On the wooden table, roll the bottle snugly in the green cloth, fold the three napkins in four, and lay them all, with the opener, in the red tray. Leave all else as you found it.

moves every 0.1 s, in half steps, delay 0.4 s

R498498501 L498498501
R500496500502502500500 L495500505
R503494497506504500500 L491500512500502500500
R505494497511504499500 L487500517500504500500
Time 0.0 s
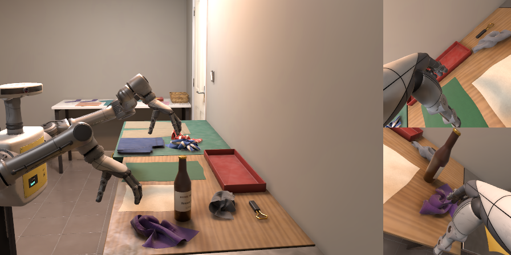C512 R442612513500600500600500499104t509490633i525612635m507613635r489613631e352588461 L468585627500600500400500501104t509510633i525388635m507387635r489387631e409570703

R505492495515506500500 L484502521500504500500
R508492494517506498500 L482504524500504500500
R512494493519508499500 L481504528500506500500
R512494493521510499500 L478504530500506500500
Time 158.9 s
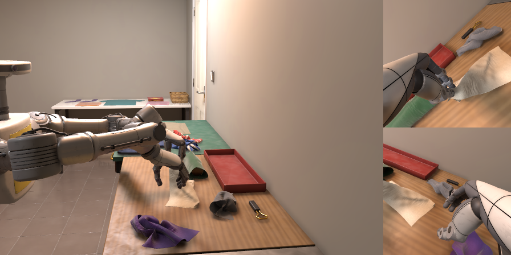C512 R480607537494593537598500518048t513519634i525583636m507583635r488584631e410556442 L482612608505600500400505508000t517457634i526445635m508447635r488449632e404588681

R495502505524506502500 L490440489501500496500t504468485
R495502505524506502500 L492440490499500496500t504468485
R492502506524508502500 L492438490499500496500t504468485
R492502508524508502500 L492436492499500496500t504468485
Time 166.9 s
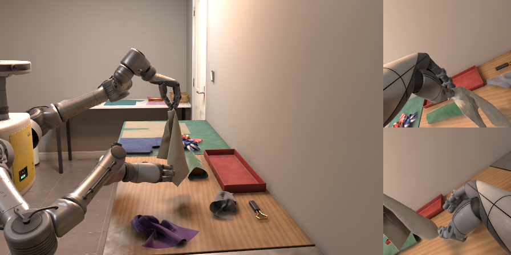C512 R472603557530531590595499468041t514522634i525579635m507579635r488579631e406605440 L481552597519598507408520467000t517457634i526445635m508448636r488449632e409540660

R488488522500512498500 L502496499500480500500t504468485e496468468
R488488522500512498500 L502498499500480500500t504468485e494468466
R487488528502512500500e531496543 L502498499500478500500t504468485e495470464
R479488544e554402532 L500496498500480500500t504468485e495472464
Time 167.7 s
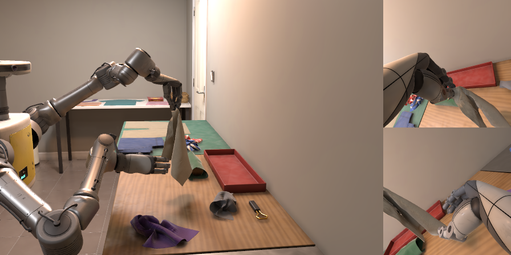C512 R469598566547528583587500451041t514522634i525579635m507579635r488579631e417612456 L483552597515598513423520439000t517456634i526445635m508448636r488449632e405524648

R492492515500508500500e516480535 L502498499500486500500t504468485e501490471
R493494513500508500500e515488531 L500498500500488500500t504468485
R493492511500506500500e510486525 L498496501500490500500t504468485e498492477
R494494509e506488516 Lt504468485e498494483
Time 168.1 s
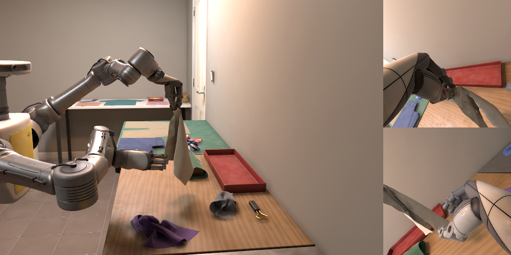C512 R468596570555526580583499444041t514522634i525579635m507579635r488579631e427579461 L483551596514598515432520430000t517456634i526445636m508448636r488449632e404519641

Re502494507 Lt504468485
Lt504468485
Lt504468485
Lt504468485
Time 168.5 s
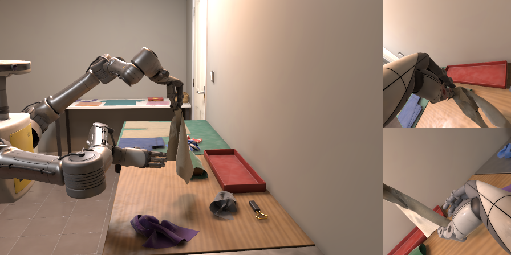C512 R467595572559526577579500439041t514522634i525579635m507579635r488579631e430575467 L484551596512598516439520424000t517456634i527445636m508448636r488449632e403516636

Lt504468485
Lt504468485
Lt504468485
Lt504468485
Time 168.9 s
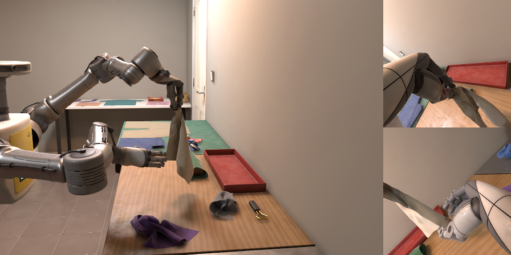C512 R467595573559526576579500439041t514522634i525579635m507579635r488579631e430574468 L484551596512598516439520423000t517456635i527445636m508448636r488449632e403516636

Lt504468485
Lt504468485
Lt504468485
R500500502 Lt504468485
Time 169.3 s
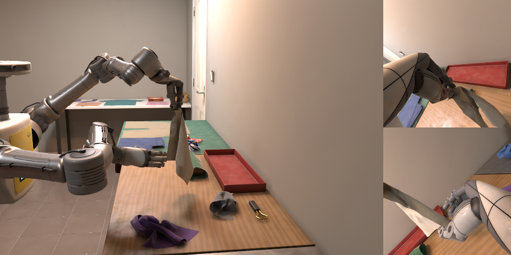C512 R467595573559526576579500439041t514522634i525579635m507579635r488579631e430574468 L484551596512598516439520423000t517456635i527445636m508448636r488449632e403516636

R502502507 Lt504468485
R505504514e506498516 Lt504468485
R507504520e508482525 Lt504468485
R508506525e509476529 Lt504468485
R511508523500502502500e509480529 Lt504468485
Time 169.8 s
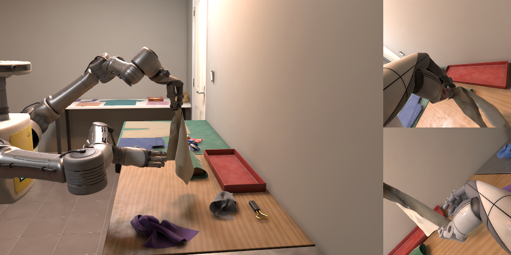C512 R467595573559526576579500439041t514522634i525579635m507579635r488579631e430574468 L484551596512598516439520423000t517456635i527445636m508448636r488449632e403516636

R511506523e509480531 Lt504468485
R513506524e508484527 Lt504468485
R513506524e507486529 Lt504468485
R513506524e506484524 Lt504468485
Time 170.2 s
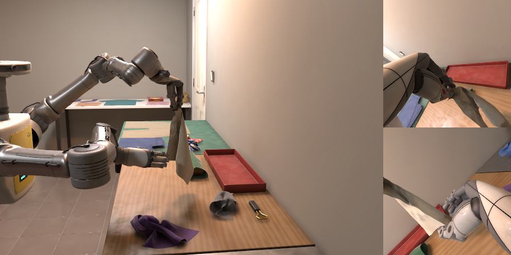C512 R469596577559526577579500439041t514522634i525579635m507579635r488579631e432571472 L484551596512598516439520423000t517456635i527445636m508448636r488449632e403516636

R513506522e505488522 Lt504468485
R510504517e504494517 Lt504468485
R507500512e503496513 L498498500t504468485
Lt504468485
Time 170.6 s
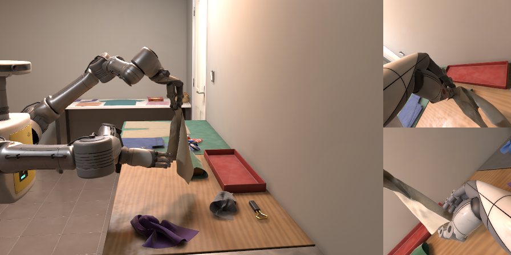C512 R472598582559526576579500438041t514522634i525579635m507579635r488579631e434567479 L484551596512598516439520423000t517456635i527445636m508448636r488449632e403515636

Lt504468485
Lt504468485
Lt504468485
Rt500501500i500498500m500498500r500498500 Lt504468485
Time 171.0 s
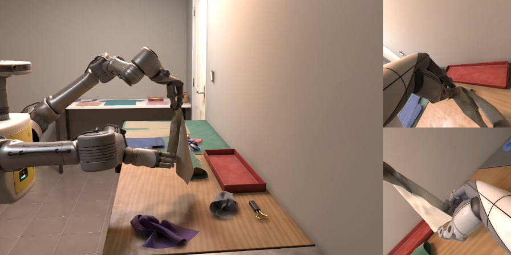C512 R475599585559526576579500438041t514522634i525579635m507579635r488579631e434564483 L484551596512598516439520423000t517456635i527445636m508448636r488449632e403516636

Rt501504500i500495500m500495500r500495500 Lt504468485
Rr500495500 Lt504468485
Rt501504500i500495500m500495500r500495500 Lt504468485
Rt500503500i500495500m500495500r500495500 Lt504468485
Rt500503500i500495500m500495500r500495500 Lt504468485
Rt500503500i500495500m500495500r500495500 Lt504468485
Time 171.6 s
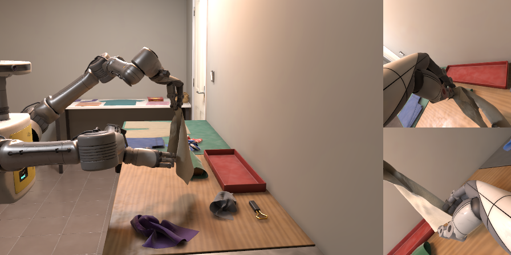C512 R475599585559526576579500438035t514524634i525576635m506576635r489576631e434564483 L484551596512598516439520423000t517456635i527445636m508448636r488449632e403516636

Rt501503500i500495500m500495500r500495500 Lt504468485
Rt501504500i500495500m500495500r500495500 Lt504468485
Ri500495500m500495500r500495500 Lt504468485
Rt501504500i500495500m500495500r500495500 Lt504468485
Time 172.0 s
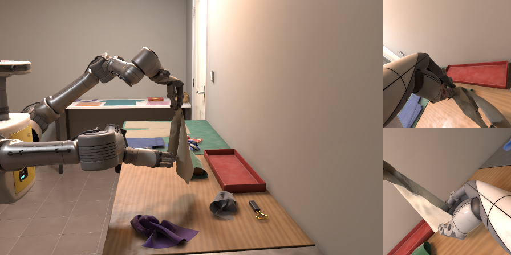C512 R475599585559526576579500438025t515528634i525570635m506570635r489570631e434564483 L484551596512598516439520423000t517456635i527445636m508448636r488449632e403516636

Rt501504500i500495500m500495500r500495500 Lt504468485
Ri500494500m500495500r500495500 Lt504468485
Rt501504501i500494500m500495500r500495500 Lt504468485
Rm500496500r500496500 Lt504468485
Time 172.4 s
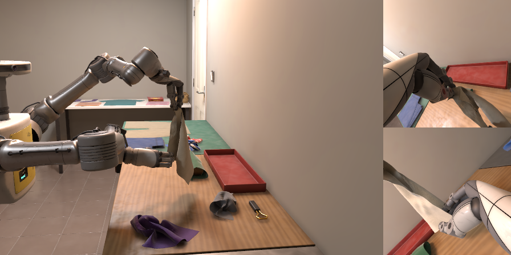C512 R475599585559526576579500438015t516532634i525563636m506563635r489563631e434564483 L484551596512598516439520423000t517456635i527445636m508448636r488449632e403516636

Rt501505500m500497500 Lt504468485
Rt501506500 Lt504468485
Rt501506500i500496499m500496500r500497500 Lt504468485
Rt501506500m500496500r500496500 Lt504468485
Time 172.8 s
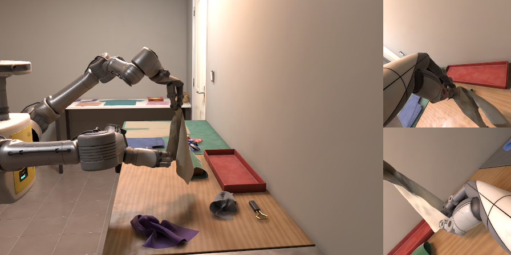C512 R475599585559526576579500438004t516537635i525557636m506557635r489557632e434564483 L484551596512598516439520423000t517456635i527445636m508448636r488449632e403516636

Rt501507500 Lt504468485
Rt501509497i499496498m500497498 Lt504468485
Rt503522492i497488496m499492496 Lt504468485
Rt504532485i495482492m499489494 Lt504468485
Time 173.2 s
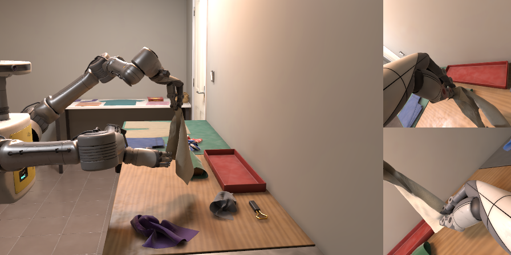C512 R475599585559526576579500438000t517541635i525555636m507554636r489554632e434564483 L484551596512598516439520423000t517456635i527445636m508448636r488449632e403516636

Rt505535483i494480491m499488493 Lt504468485
Rt504534484 Lt504468485
Rt504534484m497488494 Lt504468485
Rt504534484 Lt504468485i494518492
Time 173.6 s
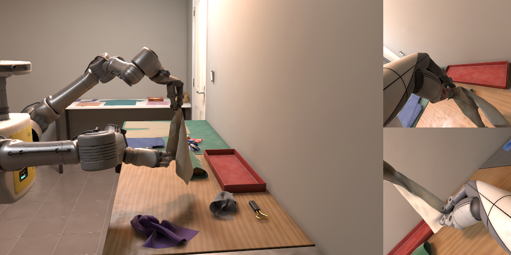C512 R475599585559526576579500438000t517543635i526554636m507554636r489551632e434564483 L484551596512598516439520423000t517456635i527445636m508448636r488449632e403516636

Rt504533484 Lt504468485
Rt504533484 Lt504468485
Rt504533484 Lt504468485
Rt504533484 Lt504468484
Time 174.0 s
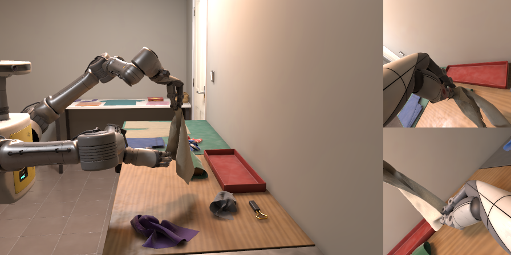C512 R475599585559526576579500438000t518545635i526553635m504552636r489551632e434564483 L484551596512598516439520423000t517456635i527445636m508448636r488449632e403516636

Rt504533484 Lt504468484
Rt504533484 Lt504468484
Rt504533484 Lt504468485
Rt504533484 Lt504468485
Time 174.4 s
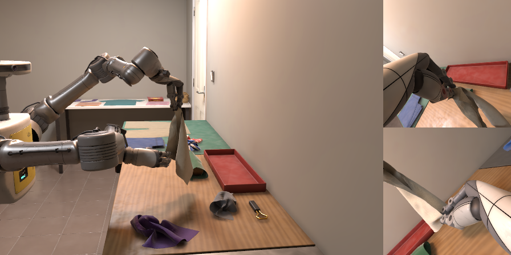C512 R475599585559526576579500438000t518545635i526553635m503550635r489550631e434564483 L484551596512598516439520423000t517456635i527445636m508448636r488449632e403516636

Rt504533484 Lt504468485
Rt504533484 Lt504468484
Rt504533484 Lt504468484
Rt504533484 Lt504468484
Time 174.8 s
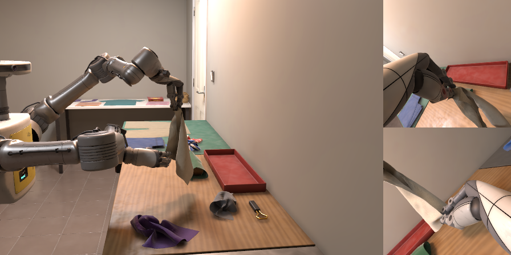C512 R475599585559526576579500438000t518545635i526553635m503550635r489550631e434564483 L484551596512598516439520423000t517456635i527445636m508448636r488449632e403516636

R499498498498496500500t504533484 L495498503t504468485
R500496494496492501500t504533484 L492500506500502500500t504468485e495492503
R501492488495490505500t504533484 L492500508500504500500t504468485e488486507
R500488484493486504500t504533484 L489500510498506500500t504468484e489488512
R501488480490484506500t504532484 L489502512498506500500t504468484e489494518
R501486478488482507500t504532484 L488502516498506501500t504468484
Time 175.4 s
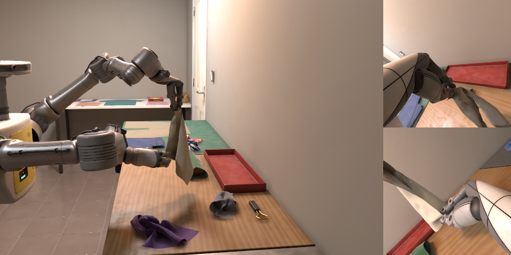C512 R476599585558527577580500440000t518545635i526553635m503550635r489550631e434564482 L484551596512598516439520424000t517456635i527445636m508448636r488449632e403516636

R504484476486478507500t504532484 L486504515498508501500t504468485
R502482474486476507500t504532484 L485506517498508501500t504468485
R502480474484478506500t504532484i494481491 L486506515498508501500t504468485
R502480474484478506500t504531484 L486506515498508501500t504468485
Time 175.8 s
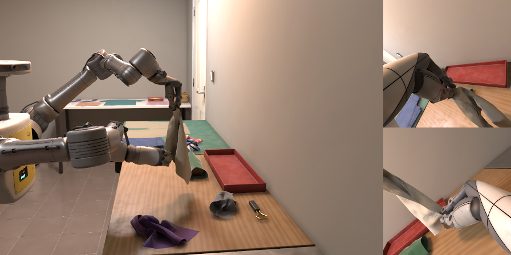C512 R476598581548534581586500449000t518546635i526554636m503550635r489550631e431559474 L482552598513598515436520426000t517456635i527445636m509448636r488449632e400512639

R502478476482478506500t504531485 L484508515498508501500t504468484
R500478477482478506500t504531485 L485508511497510503500t504468484
R500478477482478506500t504530485 L487506509497510503500t504468485
R501478478481480503500t504530485 L488508507497508503500t504468485
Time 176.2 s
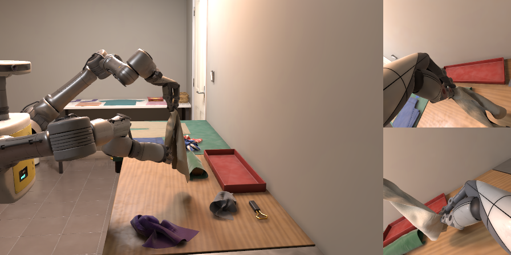C512 R476595576533546583593500464000t518547634i526555636m503550635r489550631e424551463 L480554601512598513431518430000t517456635i527445636m509447636r488449632e398512646

R501476480481482503500t503530485e474452498 L486508505497508503500t504468485
R500476482481482503500t503529485 L487508503497508503500t504468485
R498476483479482501500t503529485 L487508503497508503500t504468485
R498476483479484501500t503529485 L487510503497508503500t504468485
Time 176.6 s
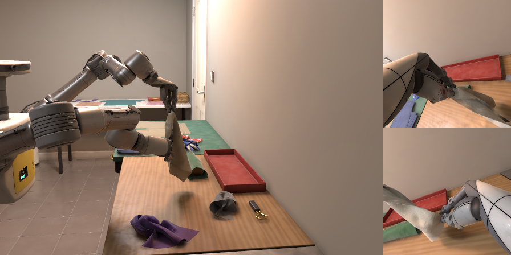C512 R476591570517558580598500479000t518548634i526556636m503550635r489550631e417542457 L477556604511599510426515435000t517456635i527445636m509447636r488449632e396513652

R500474484479484501500t503529485 L487512503497508503500t504468485
R498474483478482499500t503529485 L487512501497508503500t504468485
R498474485478482499500t503529485 L489512501497508503500t504468485
R495472486478482499500t503528485 L487512501497508503500t504468485
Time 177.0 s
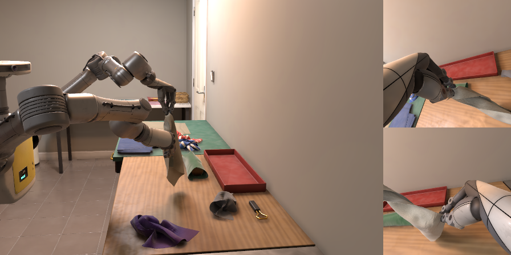C512 R476587566506569572600500492000t518549634i526556636m503550635r489550631e411533456 L475558604509599507422512439000t517456635i527445636m509447636r488449632e395514656

R495472486478482499500t503528485 L487512503497508503500t504468485
R495470486478482497500t503528486 L487512503497508503500t504468485
R495470488478484497500t503528486 L487514501497508503500t504468485
R495470488478484497500t503528486e502486515 L489514501497508505500t504468485
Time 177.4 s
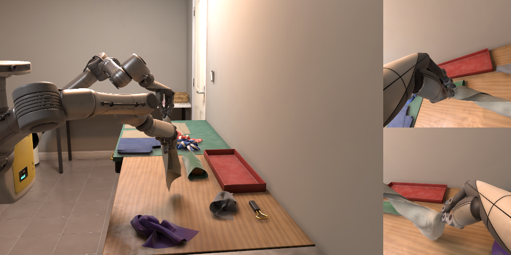C512 R476581561498580560600499504000t518549634i526557637m503550635r489550631e409531455 L472561604507600505418508444000t517456635i527445636m509447637r488449632e394516659

R496474491478486497500t503527486 L489512501497506505500t504468484
R496476493481488495500t503527486 L489510501497506503500t504468484
R496476493484490496500t503527487 L491510502t504468484
R496480493486490497500t503526487 L491510502500504502500t504468484
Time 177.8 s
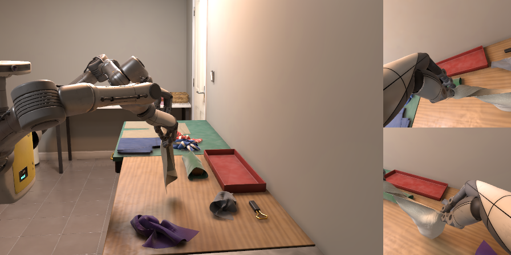C512 R475575558493589545599499517000t519550633i526557637m503550635r489550631e409530455 L470564604504600503414505449000t517456635i527445636m509446637r488449632e393517663

R496484493487492495500t503526487 L492508500499504504500t504468484
R497486495489494495500t503525487 L493506502499504504500t504468484
R497488497494496499500t503525486 L495502503t504468484
Rt503525486 Lt504468484
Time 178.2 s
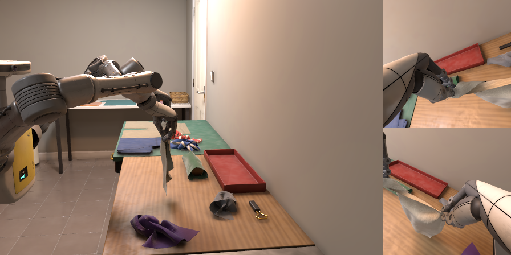C512 R474571555492595532597500526000t519552633i527559637m503549635r489550631e409526458 L468567604502600501412502452000t517456635i527445636m509446637r488449632e393518665

Rt503525486 Lt504468484
Rt503525486 Lt504468484
Rt503525487 Lt504468484
Rt503525487 Lt504468484
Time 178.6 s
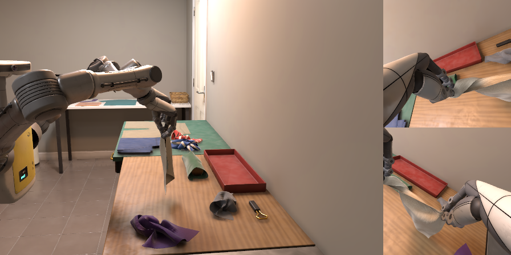C512 R474568555492597525595500530000t519552633i527559637m503548634r489550631e408525459 L468568604500600500411500454000t517456635i527445636m509446637r488449632e393519666

Rt503525486 Lt504468484
Rt503525486 Lt504468484
Rt503525486 Lt504468484
Rt503525487 Lt504468484
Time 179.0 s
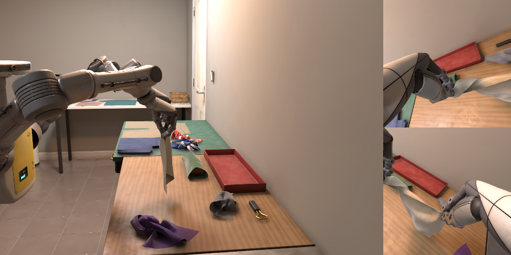C512 R474569554492597525595500530000t519552633i527559637m503548634r489550631e408525459 L468568603500600500411500454000t517456635i527445636m509446637r488449632e393519666

Rt503525487 Lt504468484
Rt503525487 Lt504468484
Rt503525487 Lt504468484
R498498500498500500500t503525486 L497500503499500498500t504468484
R500494500497502497500t503525486 L497504503495500497500t504468484
R500490502493502494500t503525487 L499508504491500496500t504468484
R499486504489502493500t503525487 L499512504487500493500t504468484
R499484504487504493500t503525487 L499516504484500490500t504468484
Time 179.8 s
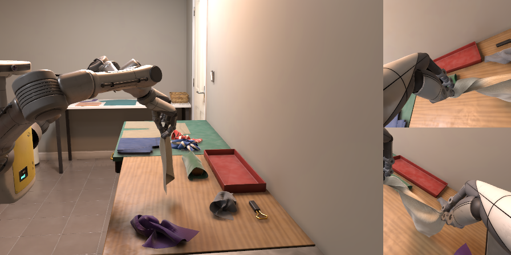C512 R474569554492597525595500530000t519552633i527559637m503548634r489550631e408525459 L468568603500600500411500454000t517456635i527445636m509446637r488449632e393519666

R499480506485506492500t503525487 L500520502480500489500t504468485
R500478510484504492500t503525487 L500522500476500488500t504468485
R500478510482504491500t503525487 L502524500476500488500t504468485
R500480510482506489500t503525487 L502524500475500485500t504468485
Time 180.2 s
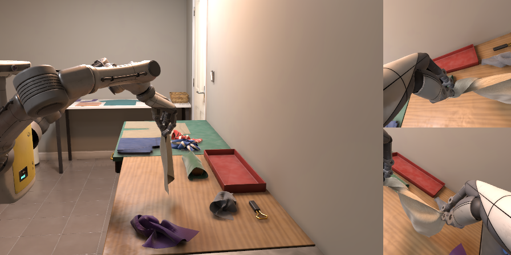C512 R474567555496598518596498529000t519552633i527559637m503548634r489550631e408522462 L468571603504600492411500454000t517456635i527445636m509446637r488449632e392521670

R499480512480506489500t503525487 L500522498475500485500t504468485
R497480514480504491500t503525487 L501522496474500487500t504468485
R497482514482504491500t503525487e496472549 L501524496474500487500t504468485
R499484512482506491500t503525487 L501524496475500485500t504468485
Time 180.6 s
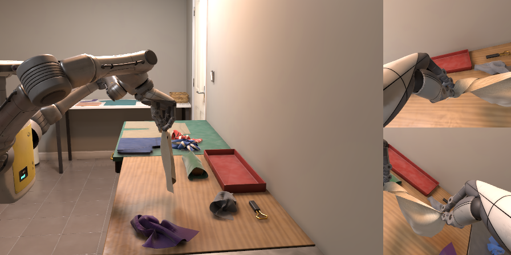C512 R475563556503600506597496525000t519552633i527559637m503548634r489550631e408516468 L469576602513596475411500454000t517456635i527445636m509446637r488449632e390528678

R499484514480506491500t503525487 L501522494475502485500t504468485
R499484514480506491500t503525487 L501520494475500485500t504468485
R499486514482506491500t503525487 L501522494472500487500t504468485
R499488514482506491500t503525487 L502522492472500487500t504468485
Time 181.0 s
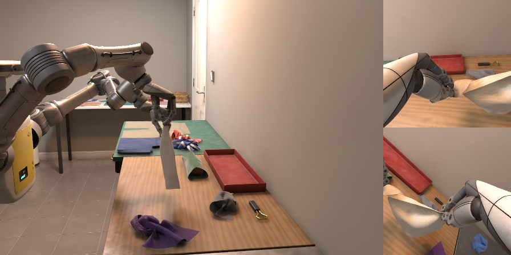C512 R475559558509599491597493522000t519552633i527559637m503548634r489550631e407510477 L470581601522588458411500454000t517455635i527445636m509446637r488449632e388536686

R498488516480506491500t503525487m502495497 L502522490475500485500t504468485
R498486518479506493500t503525487 L502522490475500485500t504468485
R500488518481506493500t503525487 L502520490472500487500t504468484
R500490518482506491500t503524487 L503520488474500487500t504468484
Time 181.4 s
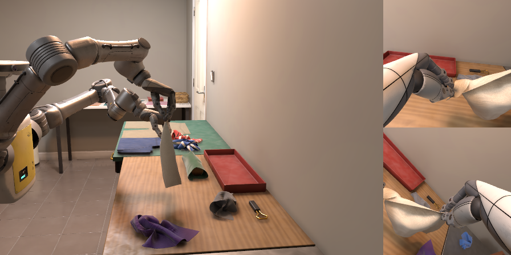C512 R476556561515596476598490519000t519552633i527560637m503547634r489550631e406505488 L471585599530576442411500455000t518455635i527445636m509446638r488449632e387546692

R497490520482506491500t503524487 L503520486475500485500t504468484e504572509
R497490520481506493500t502524487 L501520486475500485500t504468484
R500492518481506493500t502524487 L501518488476500488500t504468484e503588505
R498494516485506494500t502524487 L503516488478500488500t504468484e505596497
